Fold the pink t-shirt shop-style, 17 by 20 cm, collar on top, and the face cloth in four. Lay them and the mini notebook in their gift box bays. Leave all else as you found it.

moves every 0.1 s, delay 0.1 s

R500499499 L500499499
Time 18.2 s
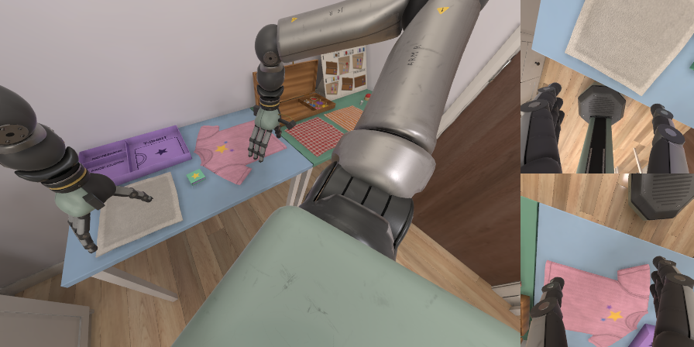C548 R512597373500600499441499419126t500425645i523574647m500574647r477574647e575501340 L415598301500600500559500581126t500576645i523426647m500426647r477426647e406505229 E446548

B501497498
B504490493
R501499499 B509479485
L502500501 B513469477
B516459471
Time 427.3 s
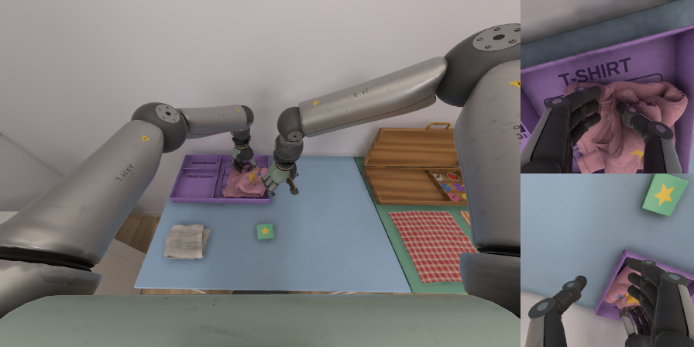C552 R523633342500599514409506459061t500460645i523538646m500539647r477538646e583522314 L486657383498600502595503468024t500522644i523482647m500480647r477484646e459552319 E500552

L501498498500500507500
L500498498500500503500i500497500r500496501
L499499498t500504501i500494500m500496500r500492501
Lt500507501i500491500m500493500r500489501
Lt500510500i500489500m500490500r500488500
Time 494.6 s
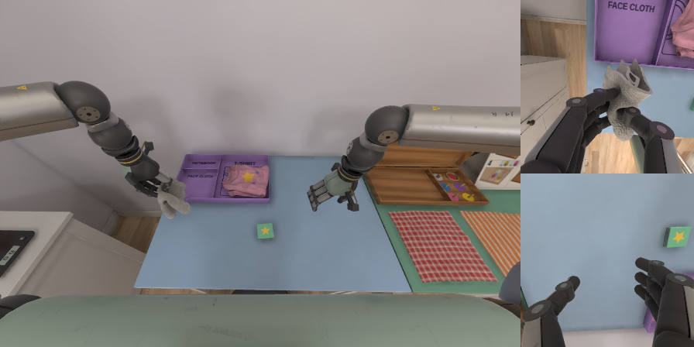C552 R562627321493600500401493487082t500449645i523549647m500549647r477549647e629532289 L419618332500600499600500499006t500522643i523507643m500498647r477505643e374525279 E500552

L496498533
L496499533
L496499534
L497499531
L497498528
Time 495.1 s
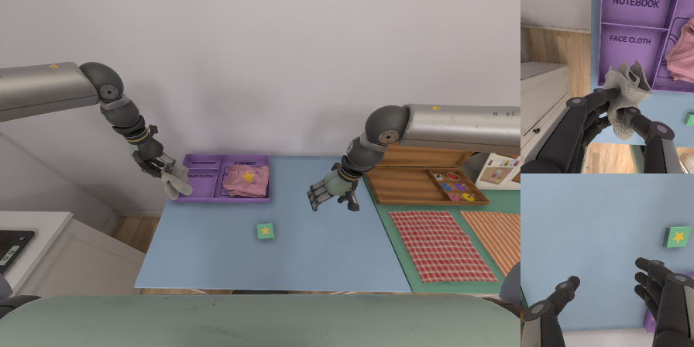C552 R562627321493600500401493487082t500449645i523549647m500549647r477549647e629532288 L416617350500600499600500499006t500522643i523507643m500498647r477505643e383524290 E500552

L498499521
L498499515
L499499508
hold
L500499499501500500500
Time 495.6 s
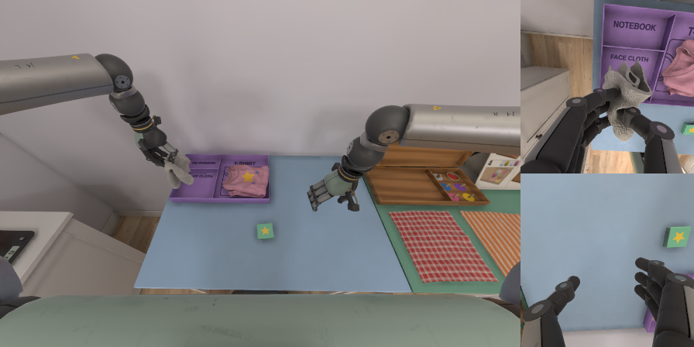C552 R562627321493600500401493487082t500449645i523549647m500549647r477549647e629532288 L415617359500600499600500499006t500522643i523507643m500498647r477505643e388524294 E500552

hold
hold
hold
hold
hold
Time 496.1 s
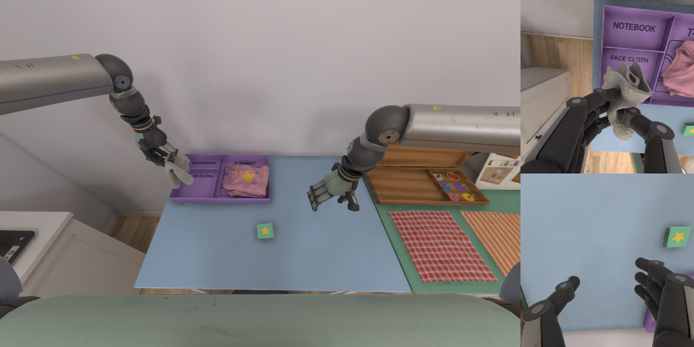C552 R562627321493600500401493487082t500449645i523549647m500549647r477549647e629532288 L415617359500600500600500499006t500522643i523507643m500498647r477505643e387524294 E500552

hold
hold
hold
hold
hold
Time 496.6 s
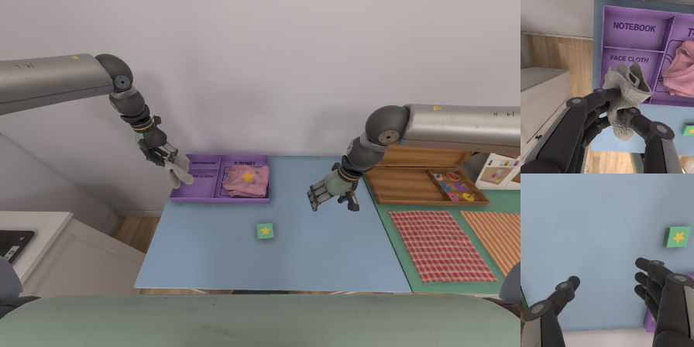C552 R562627321493600500401493487082t500449645i523549647m500549647r477549647e629532288 L415617359500600500600500499006t500522643i523507643m500498647r477505643e387524294 E500552

hold
L493499499
L485499499
L477499499
L473499499e496499496
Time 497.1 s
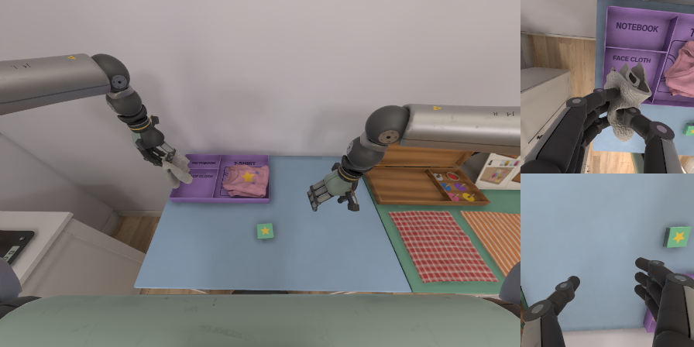C552 R562627321493600500401493487082t500449645i523549647m500549647r477549647e629532288 L412617359500600500600500499006t500522643i523507643m500498647r477505643e386524293 E500552

L472500499
L472500499
L476500499
L479501499
L484506499500500501500
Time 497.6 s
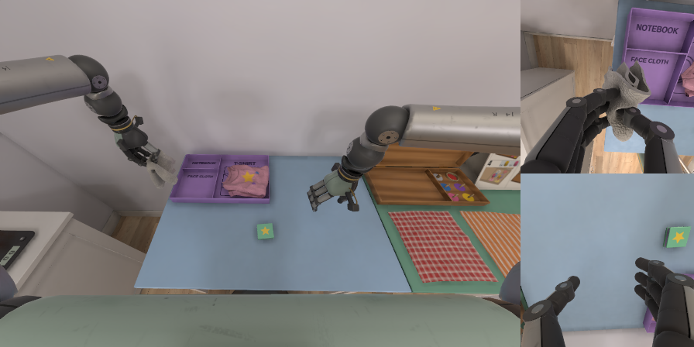C552 R562627321493600500401493487082t500449645i523549647m500549647r477549647e629532288 L397618359500600500600500499006t500522643i523507643m500498647r477505643e383525289 E500552

L488513499500500502500
L491522499500500503500
L495528499500500503500
L503524499501500505500
L512517499501501507500
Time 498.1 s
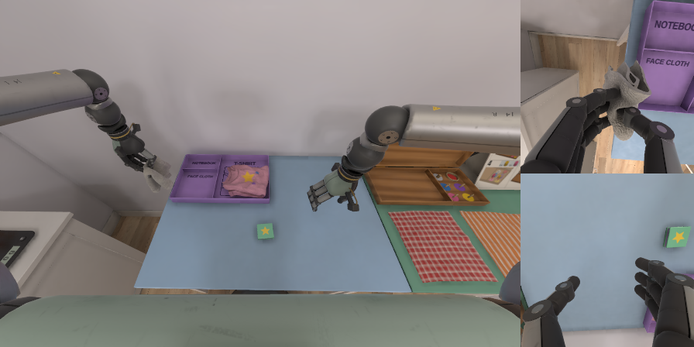C552 R562627321493600500401493487082t500449645i523549647m500549647r477549647e629532288 L391628359496600499600504499006t500522643i523507643m500498647r477505643e383530292 E500552

L523512498500500508500
L531510498500500509500
L532510499500500509500t500478491
L529510499501500508500
L527510498501500507500e525501520
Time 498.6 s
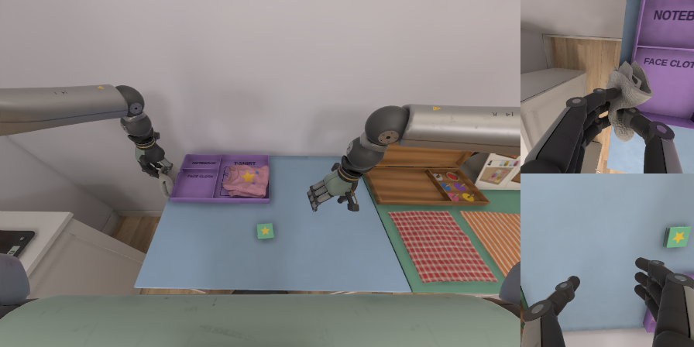C552 R562627321493600500401493487082t500449645i523549647m500549647r477549647e629532288 L404635359480598500598520499005t500521643i523506644m500498647r477505643e392531300 E500552

L527509498500500507500
L528509499500500507500
L527510499500500507500
L526510498500500505500
L525511499500500503500
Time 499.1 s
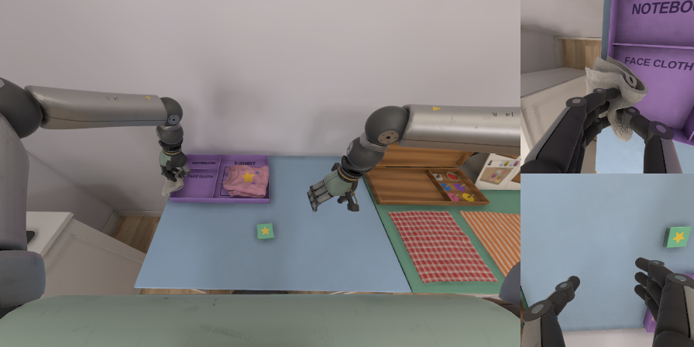C552 R562627321493600500401493487082t500449645i523549647m500549647r477549647e629532288 L418641359468595500595532499005t500520643i523506644m500497648r477505643e406533310 E500552

L525511498
L525512498
L524512499
L524512499500500499500
L522511499500500496500
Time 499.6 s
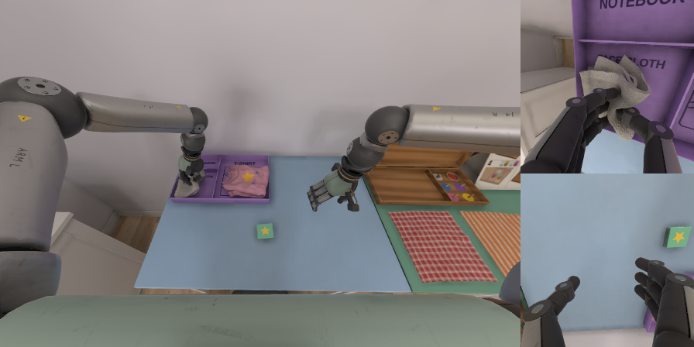C552 R562627321493600500401493487082t500449645i523549647m500549647r477549647e629532288 L432648359466594500594534499005t500520643i523506644m500497648r477505643e416539315 E500552

L519510498500500494500
L515508499500500494500
L511506499500500495500
L506503499
hold
